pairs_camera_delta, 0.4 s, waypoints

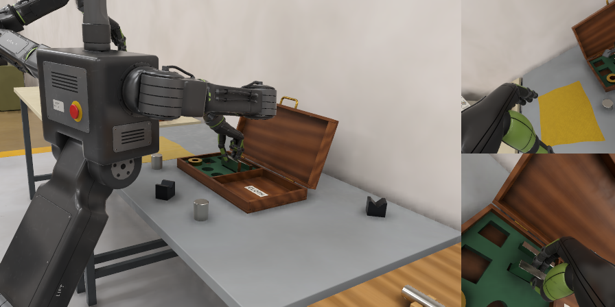R -3 17 1518, 0 98 22, 87 -10 48, 8, tips 12 35 123, 23 58 124, 5 59 125, -10 43 56, -22 42 51. L -420 -359 1511, -4 96 29, -67 19 -72, 96, tips 15 12 123, 21 -106 124, 4 -106 125, -13 -107 122, -28 -104 102. Base. Camera 522, 4 -96 -29

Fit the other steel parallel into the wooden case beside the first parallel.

R: position x=+0 y=+0 z=+1 rotation rx=-0.5 ry=+1.8 rz=+0.4 grip=-8 thumb thumb_x=+3 thumb_y=+26 thumb_z=-11 index index_x=-2 index_y=-10 index_z=-4 middle middle_x=+0 middle_y=-13 middle_z=-7 ring ring_x=+0 ring_y=+0 ring_z=+0 little little_x=+1 little_y=-1 little_z=+1 | L: position x=+0 y=+0 z=+0 | base forward=+0 left=+0 turn_left=+0.0
